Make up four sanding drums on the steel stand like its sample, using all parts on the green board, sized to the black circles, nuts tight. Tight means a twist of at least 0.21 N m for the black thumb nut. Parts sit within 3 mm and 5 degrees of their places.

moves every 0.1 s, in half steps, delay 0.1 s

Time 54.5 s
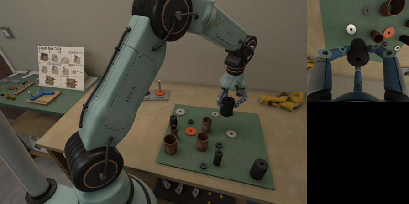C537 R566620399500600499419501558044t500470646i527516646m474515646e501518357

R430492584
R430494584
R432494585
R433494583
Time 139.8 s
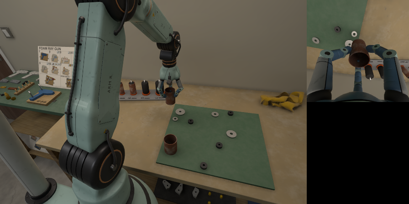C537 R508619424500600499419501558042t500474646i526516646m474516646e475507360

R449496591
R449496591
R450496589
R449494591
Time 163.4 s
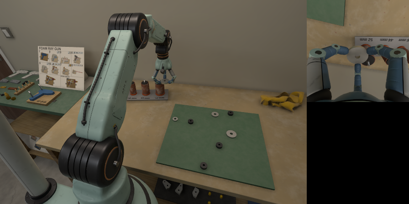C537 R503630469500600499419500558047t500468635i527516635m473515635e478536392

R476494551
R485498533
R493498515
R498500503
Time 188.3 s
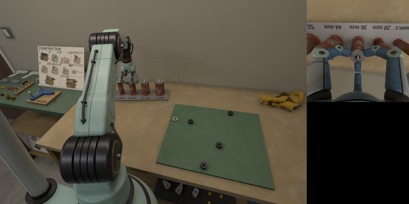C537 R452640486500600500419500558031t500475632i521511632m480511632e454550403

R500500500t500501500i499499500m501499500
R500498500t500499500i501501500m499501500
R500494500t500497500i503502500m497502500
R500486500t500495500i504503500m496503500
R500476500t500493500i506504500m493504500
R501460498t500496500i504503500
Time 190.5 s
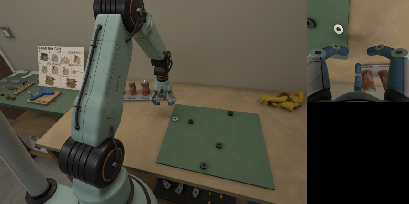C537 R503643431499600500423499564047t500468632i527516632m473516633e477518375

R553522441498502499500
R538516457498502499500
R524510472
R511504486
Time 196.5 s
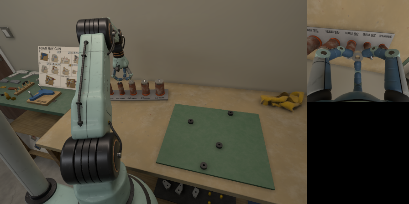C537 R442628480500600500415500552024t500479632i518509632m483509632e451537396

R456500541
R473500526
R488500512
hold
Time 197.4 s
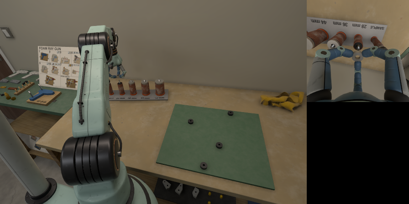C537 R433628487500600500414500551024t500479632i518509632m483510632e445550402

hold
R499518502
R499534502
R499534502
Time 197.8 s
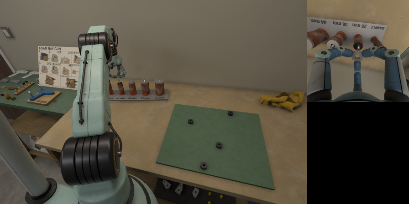C537 R433629488500600500414500551024t500478633i517509632m483509632e445550403

R499522502
R500518500
R500518500
R500520500
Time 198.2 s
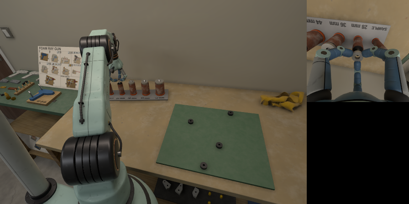C537 R433635488500600500414500551024t500478633i517509632m483509632e445553404

R500522500
R500518500
R500512500
R500508500
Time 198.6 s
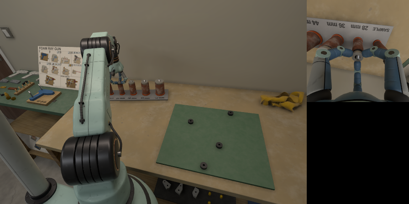C537 R433639488500600500414500551024t500478633i517509632m483509632e445554404

R500504500
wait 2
Rt500502499i498499499m502499499
R500500500t500501500i499500500m501500500
R500498500t500498500i502501500m498501500
R500494500t500495500i504502500m496502500
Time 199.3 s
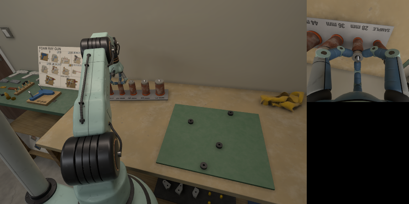C537 R433640488500600500414500551025t500478633i518510632m483509632e445554404

R500486500t500493501i506503500m494504500
R500476500t500495499i505503500
R500460500t500498500
R500446500
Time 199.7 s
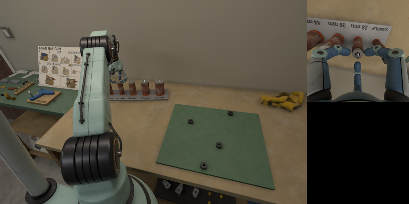C537 R433636488500600500414500551038t500472633i523512632m477512632e445553404

R500444500
R501454498i500501501
R500474500
hold
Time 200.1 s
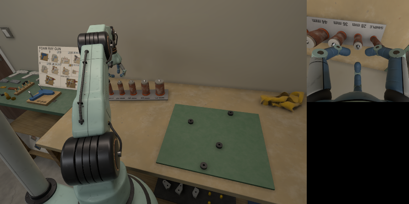C537 R433625488500600500414500551039t500472633i524513632m476513632e445549402

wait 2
Rm500501501
Rt500494505i505503505m494504506
Rt500480512i520511513m480512514
Rt500459515i532518515m468519515
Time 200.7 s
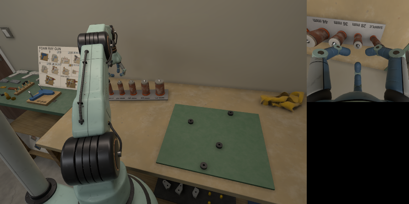C537 R433625488500600500414500551041t500471634i525514634m475514634e445549402

Rt500457509i537522509m463521509
Rt500469502m474515502
Rt500482498i518510498m482510498
Rt500492498
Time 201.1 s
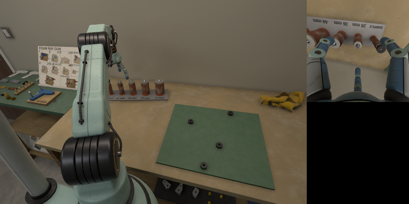C537 R433625488500600500414500551130t500426648i563536649m437536649e445549402

hold
R504500498t500505500i495498500m505497500
R517502487500496500500t500515500i490494500m510494500
R533504473500494500500i490495500m510495500
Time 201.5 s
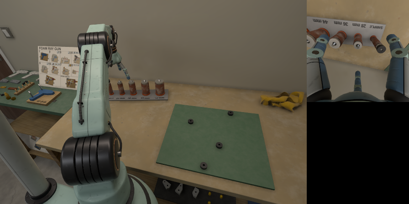C537 R433625488500600500414500551142t500419647i570540647m430540647e445549402

R555506456500492500500t500510499i492495499m508495499
R573506442500488500500t500505499i491495499m509495499
R583508433498486499500t500503500i491495500m509495500
R587510431498486499500t500504500i490494500m510494500
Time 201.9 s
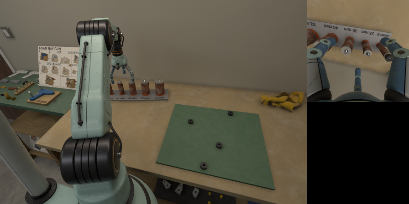C537 R445626479500600501411499545116t500435646i557533647m443533647e451537396

R586514433498486499500t500506500i490494500m510494500
R584516432498488499500t500508500i490494500m510494500
R586518433498488499500t500508500i490494500m510494500
R585518434500486500500t500508500i490494500m510494500
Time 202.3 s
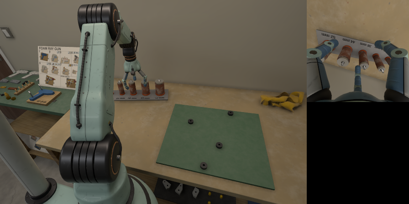C537 R464629464500600500407500536093t500441646i546526647m455526647e460526387

R583518433500486500500t500508500i490494500m510494500
R584518432498486499500t500508500i489494500m511494500
R586518433498486499500t500511500i489494500m511494500
R586520433498488499500t500512500i494497500m506497500
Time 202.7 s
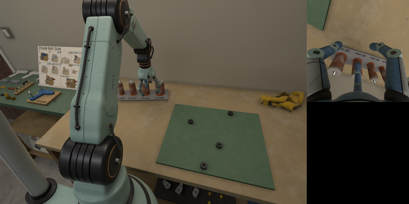C537 R483633450499600501403499525069t500451647i534519647m466519647e468520380

R586518433498488499500t500512500i495497500m505497500
R587518431498486499500t500512500i497498500m503498500
R584518432498486499500t500502500i495497499m505497499
R584520432498486499500t500510497i484491494m516491494
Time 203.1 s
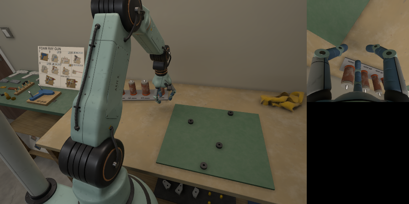C537 R502637435499600500401499516048t500465647i527515647m473515647e477518374

R585520434499486497500t500503499i496498499m504498499
R586520433499488497500t500512497i489494496m510494496
R577516439498488499500t500500502i508505503m492505503
R566514446498490499500
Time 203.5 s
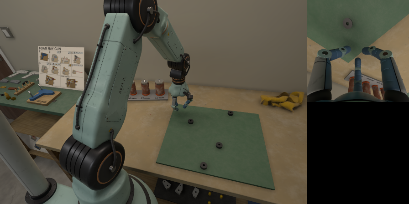C537 R521642420500600500400500505029t500473645i518510644m482510644e486518370

R549512462500492500500
R531508477
R515502488499498497500t500499500
hold
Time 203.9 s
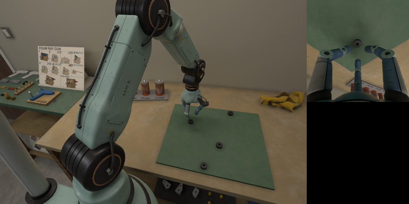C537 R532644412499600500400499499040t500472647i524514647m476514647e492519367

hold
hold
hold
hold
hold
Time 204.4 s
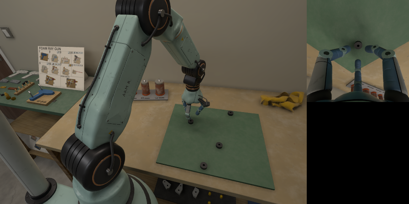C537 R533644411500600500400500499042t500471647i525515647m475515647e492519367

R500518500
R500538500
R500546500
R500544500
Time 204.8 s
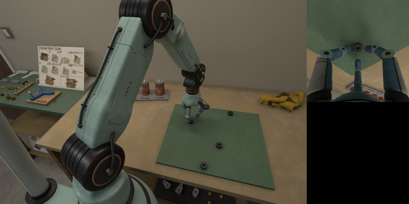C537 R533650411500600500400500499042t500471647i525515647m475515647e494521369

R500534500
R500522500
R500514500
R500510500
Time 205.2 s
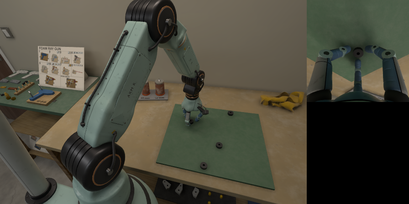C537 R533656411500600500400500499042t500471647i525515647m475515647e496525372

hold
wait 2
Rt500505500i496497500m504497500
hold
Rt500505500i496497500m504497500
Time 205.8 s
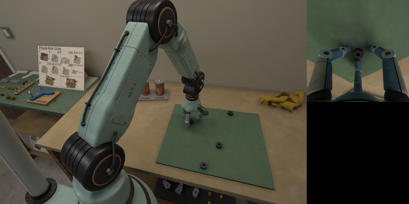C537 R533657411500600500400500499040t500472647i524514647m476514647e497526372

Rt500505500i495497500m505497500
Rt500505500i495498500m505498500
Rt500505500i495498500m505498500
Rt500505500i495497500m505497500
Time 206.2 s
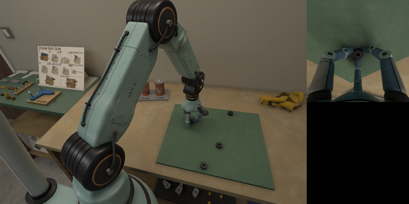C537 R533657411500600500400500499027t500479647i519511647m481511647e497526372

Rt500503499i496498498m504498498
Rt500508496i489493494m511493494
Rt500514493i482489489m518489489
R500498500t500516492i480489488m520488488
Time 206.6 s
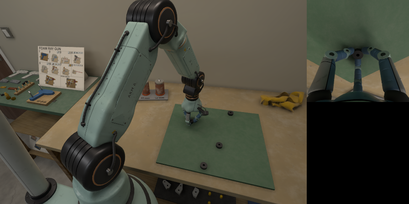C537 R533657411500600500400500499022t500481647i517509646m483510647e497526372

R500494500
R500488500
R500480500
R491468506500496500500
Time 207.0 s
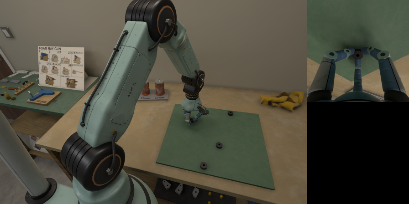C537 R533655411500600500400500499021t500482646i516509646m484509646e496525372

R477458519500490500500
R456458534500482500500
R433464553499472502500
R421470564499464502500
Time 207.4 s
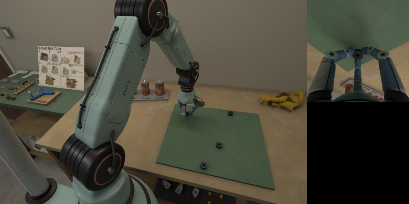C537 R526647417500600500401500489021t500482646i516509646m483509646e491520370

R416474568500462500500
R414476567500464500500
R414476567500464500500
R414476567501464503500
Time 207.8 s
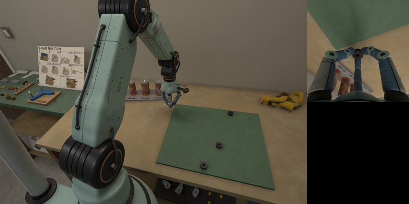C537 R507641431501600499408500461021t500482646i516509646m483509646e480518374

R417476567501464503500
R416476568502462501500i481491490
R416476568500464500500
R414476567500464500500
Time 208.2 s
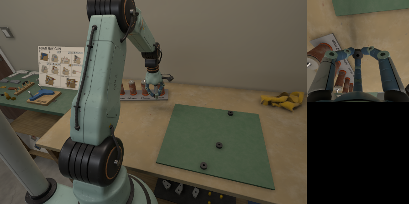C537 R488635445501600500422500437021t500482646i516509646m483509646e472519378

R414478567501464503500
R416476568501464503500
R417476567502464501500
R416478568502464501500
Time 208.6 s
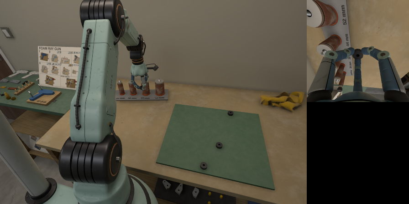C537 R469630460500600500443500418021t500482646i515509646m483509646e463523384

R417480567500464500500
R414482567500462500500
R414486567502462501500
R418488565502466501500
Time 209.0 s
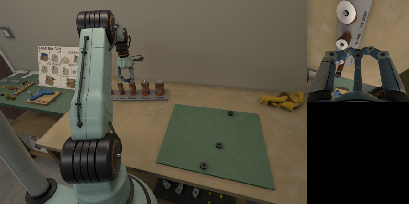C537 R450626475501600499468500405021t500482646i515509646m483509646e455532392

R426490560500468500500
R441494546500474500500
R460496532502482501500
R480496518502490501500
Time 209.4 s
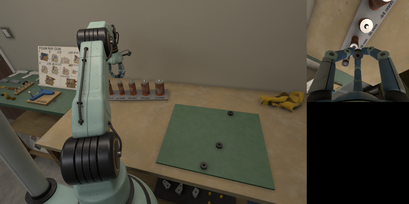C537 R435624486501600499490499401021t500482646i515509646m483509646e446545401

R491498506m521489488
hold
hold
hold
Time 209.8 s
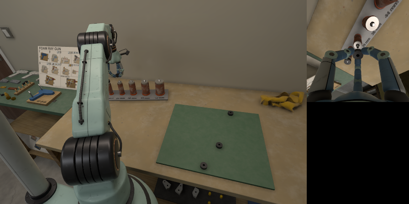C537 R433623487500600500493500400021t500482646i516509646m484509646e445549402

hold
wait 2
R502516501
R501530503
R499530502
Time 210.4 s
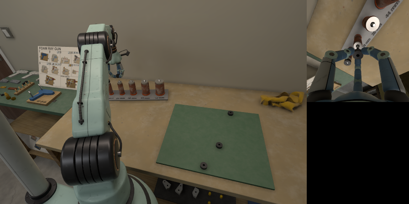C537 R433626487500600500493500400021t500482646i516509646m484510646e445549402

R500518500
R501514498
R500510500
R500508500
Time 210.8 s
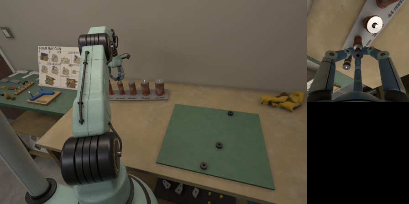C537 R433630487500600500493500400021t500482646i516509646m484510646e445550403

R500508500
hold
R500502500
hold
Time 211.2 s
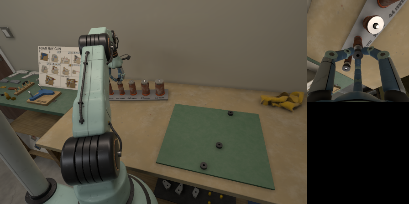C537 R433631488500600500493500400021t500482646i516509646m484510646e445551403

hold
R500504500
R500508500
R500508500500502500500
R500506500500506500500i481492490m521488487
R500504500500518500500
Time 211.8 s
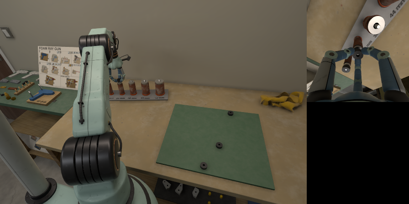C537 R433633488500600500492500400021t500482646i516509646m484510646e445551403

R500504500500536500500
R500504500500566500500
R500504500500592500500
R500504500500606500500
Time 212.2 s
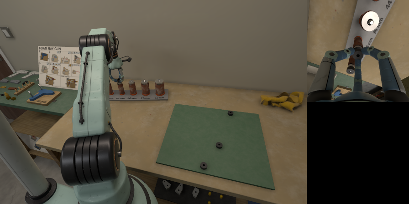C537 R433633488500600500464500407021t500482646i516509646m484510646e445551403

R500502500502610501500
R499502502502608501500
R499504502499608502500
R499502502499608502500
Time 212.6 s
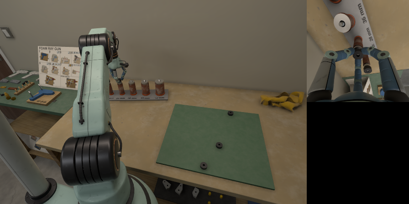C537 R433633487500600500408500462021t500483646i516509646m484510646e445551403

R501502503500608500500
R501502503500608500500
R501502503502610501500
R501502503502608501500
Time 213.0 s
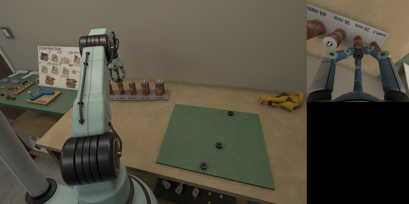C537 R433633487500600500409500541021t500482646i516509646m484510646e445552403

R501502503500606500500i479493489m519487488
R501502503500608500500
R501502503502606501500
R501502503502608501500
